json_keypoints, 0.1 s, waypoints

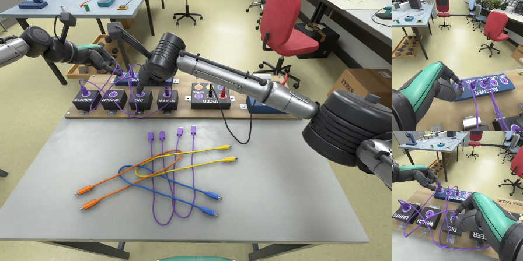R 600 167 74, 3 56 -83, 100 -9 -2, 2, tips 14 34 124, 16 58 126, 7 45 63, -10 43 56, -22 42 51. L 716 274 59, 5 -61 -79, -100 -10 2, 2, tips 14 -34 124, 16 -58 126, 7 -45 63, -10 -43 56, -22 -42 51. Base. Head 0 40. Camera 162 0 398, 64 0 -77, 0 -100 0
{"right": {"points": [596.3, 99.8, 172.7, 589.1, 168.3, 73.8, 611.3, 166.2, 73.2], "thumb": [14.4, 34.3, 124.3], "index": [15.7, 58.4, 126.4], "middle": [6.7, 45.0, 63.4], "ring": [-10.2, 43.4, 56.2], "little": [-22.4, 41.8, 51.4]}, "left": {"points": [710.3, 348.2, 153.2, 704.6, 273.3, 58.9, 726.9, 275.5, 58.5], "thumb": [13.7, -34.5, 124.2], "index": [15.6, -58.4, 126.1], "middle": [6.9, -45.2, 63.3], "ring": [-10.4, -43.1, 56.0], "little": [-21.9, -42.1, 51.1]}, "base": [0.0, 0.0, 0.000], "head": [0.000, 0.697]}

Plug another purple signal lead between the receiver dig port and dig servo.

{"right": {"points": [596.2, 100.1, 169.8, 590.3, 168.2, 70.7, 610.2, 166.5, 70.4], "thumb": [16.3, 44.5, 121.3], "index": [17.6, 48.5, 123.3], "middle": [6.6, 45.0, 63.6], "ring": [-9.9, 42.2, 55.9], "little": [-22.0, 41.7, 51.6]}, "left": {"points": [710.6, 348.0, 150.3, 705.8, 273.4, 55.9, 725.7, 275.3, 55.5], "thumb": [15.3, -44.0, 121.3], "index": [16.7, -49.0, 123.1], "middle": [6.8, -45.3, 63.1], "ring": [-10.5, -43.2, 55.6], "little": [-21.5, -42.1, 51.2]}, "base": [-0.2, -0.5, 0.000], "head": [0.003, 0.695]}
